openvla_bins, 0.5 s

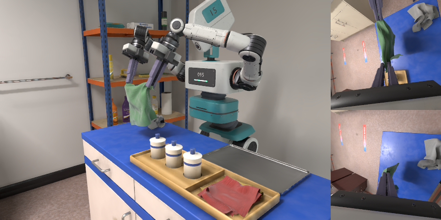R -173 -138 1150, -20 96 -19, 73 28 63, 2. L -62 -104 1006, -44 89 14, 73 27 63, 11. Base. Camera 404, -1 -97 -24

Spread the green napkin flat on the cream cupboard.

119 129 126 120 124 137 10 123 130 121 118 126 138 10 128 128 128
